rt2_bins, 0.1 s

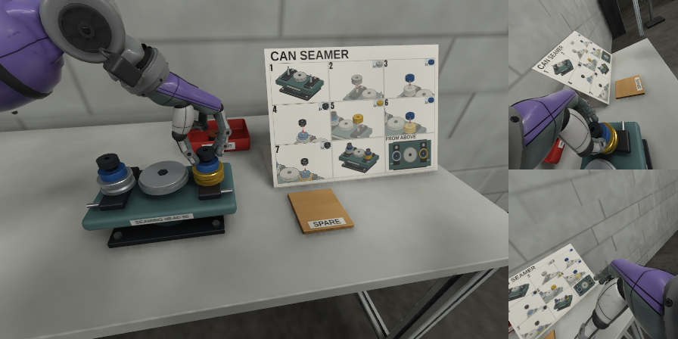R 495 -299 228, 33 76 -56, 91 -42 -4, 96, tips 15 -12 123, 21 106 124, 4 106 125, -13 107 122. L 505 204 133, -1 0 -100, -84 55 1, 31, tips 20 -24 124, 24 -71 125, 6 -70 125, -11 -43 56. Base. Camera 204 25 342, 78 23 -59, 28 -96 0

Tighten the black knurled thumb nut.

0 128 128 128 128 128 128 0 128 128 128 128 128 128 128 128 128 128 128 128 128 128 128 129 127 147 168 127 128 128 128 128 128 128 128 128 128 129 130 128 128 128
